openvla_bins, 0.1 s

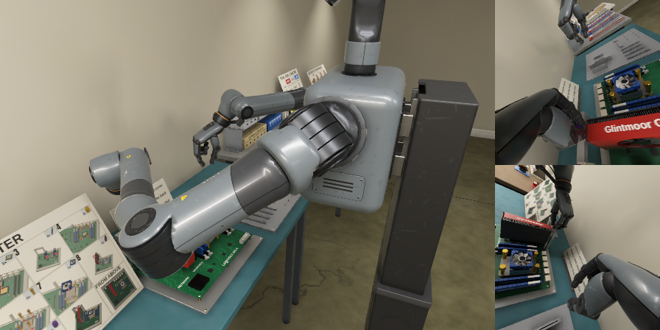R -140 -15 1184, 0 90 43, -95 13 -28, 7, tips 16 30 124, 25 63 125, 6 44 74, -13 40 67. L -310 143 988, -1 91 42, -3 42 -91, 3, tips 17 -37 124, 24 -56 125, 6 -56 125, -13 -41 58. Base. Camera 702, 0 -90 -43

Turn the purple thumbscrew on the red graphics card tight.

128 128 128 128 128 128 20 128 128 128 128 128 128 128 128 128 128 128 128 128 128 128 129 164 145 0 128 128 128 128 128 128 128 128 128 128 128 128 128 128 128
